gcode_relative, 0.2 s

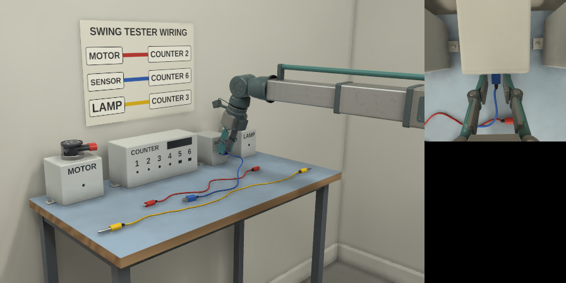R 942 98 64, 34 1 -94, 2 -100 0, 26. Base. Camera -83 1112 426, 71 -66 -23, -68 -73 0

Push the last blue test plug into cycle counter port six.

G91 G1 X-16.0 Y15.3 Z15.7 A0.0 B0.0 C4.6 S26.1
M100 (base) -0.3 0.0 0.0
